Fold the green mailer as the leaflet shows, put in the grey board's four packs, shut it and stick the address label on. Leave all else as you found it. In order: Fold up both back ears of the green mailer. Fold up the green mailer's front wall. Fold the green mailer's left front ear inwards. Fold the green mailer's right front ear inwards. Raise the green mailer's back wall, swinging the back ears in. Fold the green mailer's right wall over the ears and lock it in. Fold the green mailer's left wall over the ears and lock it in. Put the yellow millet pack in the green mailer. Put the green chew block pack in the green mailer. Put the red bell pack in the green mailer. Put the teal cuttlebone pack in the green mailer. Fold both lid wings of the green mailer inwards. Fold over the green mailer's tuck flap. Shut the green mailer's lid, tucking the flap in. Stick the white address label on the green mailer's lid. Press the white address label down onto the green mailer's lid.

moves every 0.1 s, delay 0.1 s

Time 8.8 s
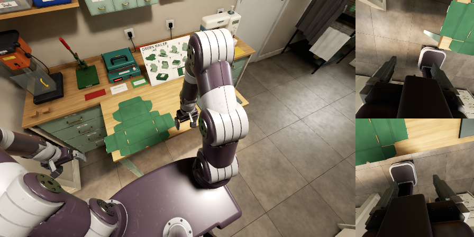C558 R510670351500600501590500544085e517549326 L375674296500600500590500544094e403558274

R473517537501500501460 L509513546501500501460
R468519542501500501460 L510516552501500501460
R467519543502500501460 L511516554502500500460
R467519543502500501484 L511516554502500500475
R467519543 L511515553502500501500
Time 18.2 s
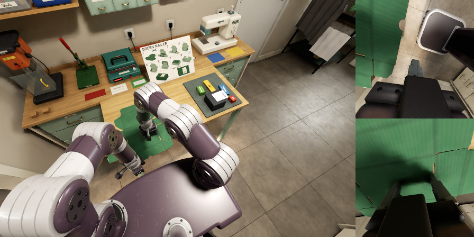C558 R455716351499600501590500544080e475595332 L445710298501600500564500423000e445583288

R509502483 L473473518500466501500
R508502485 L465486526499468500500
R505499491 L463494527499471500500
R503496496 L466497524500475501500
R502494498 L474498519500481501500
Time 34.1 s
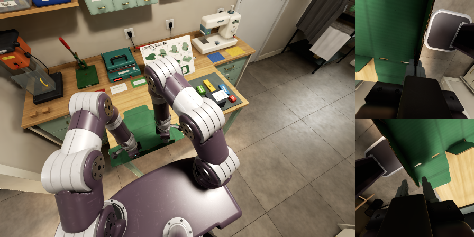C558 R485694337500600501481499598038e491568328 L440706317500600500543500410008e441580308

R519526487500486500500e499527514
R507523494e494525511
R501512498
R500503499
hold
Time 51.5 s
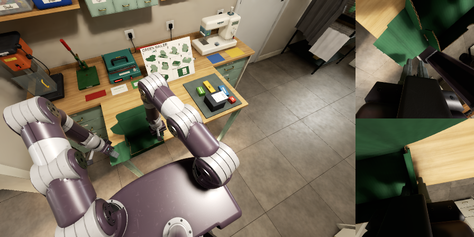C558 R472714354508600504588491546019e479590337 L407702311532595500593468480000e397582295

R506498501501501497490 L477514475496456488500
R505499499 L481522479498463489500
R505502498501500497500 L489527486499475492500
R504506498 L497528494500490496500
R504509498501500497505 L501519499
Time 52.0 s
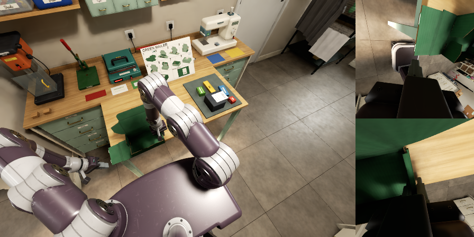C558 R474714354509599505589490545015e480590338 L398713301544587522578451539000e380597282

R503510499501499497517 L502508500
R503508498499499499500
R499496500498500503500
R499483501498500506500
R500473500498500507500
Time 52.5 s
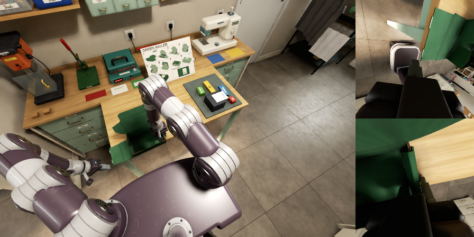C558 R474715352507600502589493545032e481589338 L398717300545587522578450539000e380599282

R500467501498500505500
R500464502
R504473505
R510490508
R511504508 L501499500
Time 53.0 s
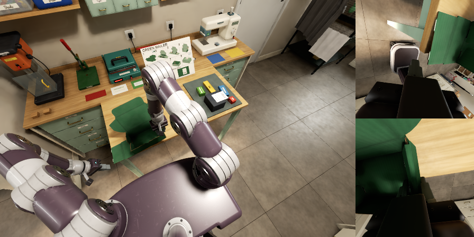C558 R474701354501600500589499546032e486577337 L398717300544587522578450539000e380599282

R507511504
R503511500
R501508499
hold
R501501499
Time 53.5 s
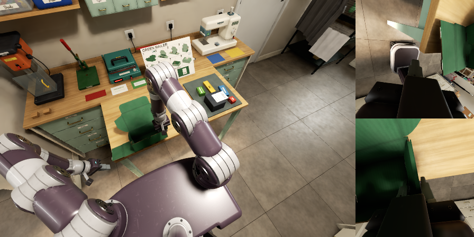C558 R476705356501600500589499545032e487581340 L397717300544587522578451539000e380599282

hold
hold
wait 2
R502499500
R503499500 L502499499
hold
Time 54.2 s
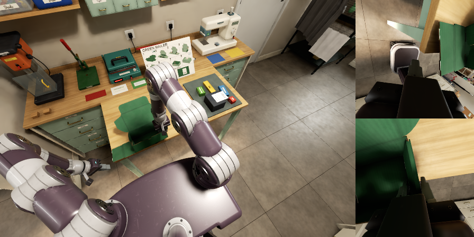C558 R477705356501600500589499546032e487581340 L398717300544587522578451539000e380599282

hold
R502503498 L503483502502504503500
R504506495500499500500 L507468506504510507500
R505509493500498501500 L514463512505519511500
R506512493500497501500 L521465518505529513540
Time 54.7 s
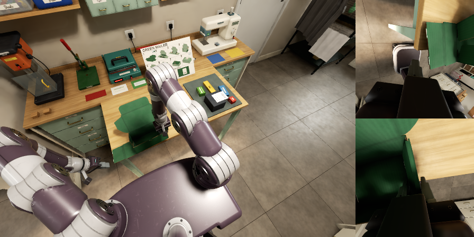C558 R478708354501600500588500547032e487583341 L401707303539590520587457524000e386586286

R505513494 L528473524504537514540
R504512495500498500500 L532481528503542515540
R503510496 L534485529503544515522
R502507497500499500500 L534485529503544515500
L533485529503545515500
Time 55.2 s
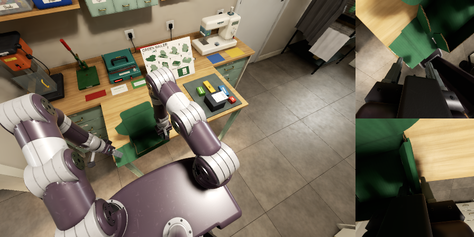C558 R479714352500600500587500550032e486588342 L416696318520598502586484452062e413572301

R501501499 L532486528503543515500
L527488524503535512500
L519491517502525508500
L509495508501513505500
L502498502
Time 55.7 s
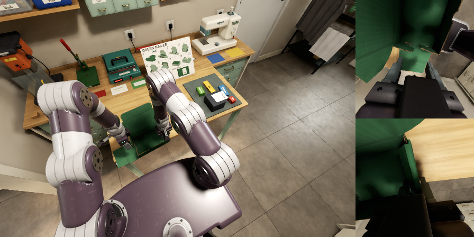C558 R479715352500600500587500550032e485589342 L428691329500600500550500413062e433568306

L500499499500501500500
hold
hold
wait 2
R500499499
L499500498
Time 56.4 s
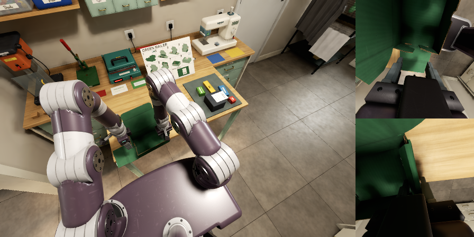C558 R479715352500600500587500550032e486588342 L428691329500600500549500413062e433568306

hold
R500499499 L500499499
hold
hold
L506512501500498500504e504512503
L512523503500496500500
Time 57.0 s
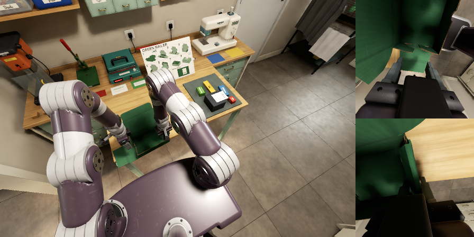C558 R479714352500600500587500550032e486588342 L428691329500600500549500413062e434570306

L511526502500497500500
L506522501
L502517499
R500499500 L500510498
R498499503500498500500 L500505499
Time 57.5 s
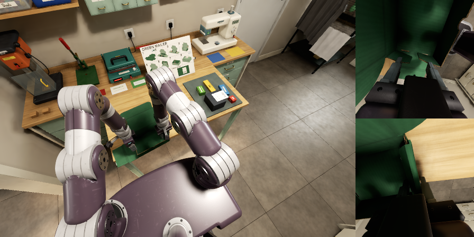C558 R479712352500600500587500550032e486586341 L432701330500600499552499415066e435577310

R496499508500496500497 L500505499
R495500513501497498509 L500506499
R496500514503499496496
R500499512505500493500
R503497509505500492484
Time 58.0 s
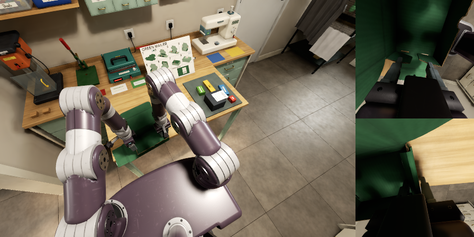C558 R477712357503600501585497553027e485588342 L431701331500600500553500415065e435577311

R503496506504500494500
R502497504
hold
hold
R501502503501501499495
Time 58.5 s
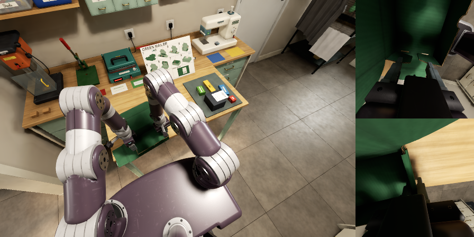C558 R478711359510599505584489554015e484588341 L432701331500600500553500415064e435577312

R501506503
R501508502
R500508502
R500509502 L500505497499500500500
hold
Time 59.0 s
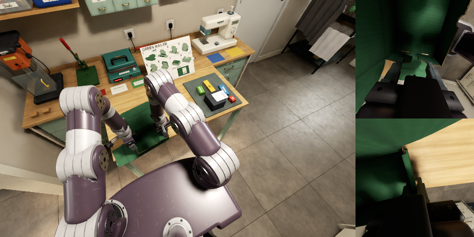C558 R478713359508600505583490554015e484589342 L431701332500600501553501415064e434578312

hold
hold
R501508502501502497500 L501506498
L501506498499500500497
hold
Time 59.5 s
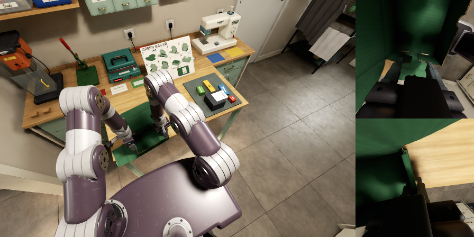C558 R478713359508599506584490554015e484589342 L431701332500600501553501415064e434578312

L500507497499500500493
R501509502
R501510502
R501511502
R501512502
